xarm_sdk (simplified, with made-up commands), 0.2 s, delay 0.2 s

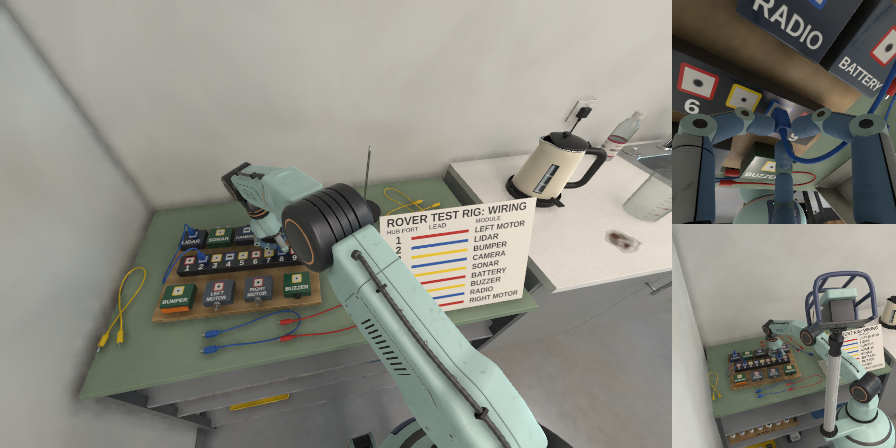R 565 273 924, -6 -21 -98, -5 -98 21, 18, tips 0 -18 133, 15 8 132, -14 8 132. Base. Camera 49 196 1554, 67 -12 -73, -18 -98 0
arm.set_servo_cartesian([565.4, 272.9, 923.5, 167.6, 2.8, -3.5])
arm.set_gripper_position(111)
arm.move_thumb(0.0, -18.4, 132.9)
arm.move_index(14.5, 8.2, 131.6)
arm.move_middle(-14.4, 8.3, 131.9)
base.move(0.0, 0.0, 0.0)

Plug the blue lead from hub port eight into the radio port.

arm.set_servo_cartesian([564.7, 273.2, 931.3, 167.4, 2.8, -3.5])
arm.set_gripper_position(166)
arm.move_thumb(0.0, -21.6, 131.9)
arm.move_index(18.3, 10.6, 132.7)
arm.move_middle(-18.7, 11.4, 133.2)
base.move(0.0, 0.2, 0.0)
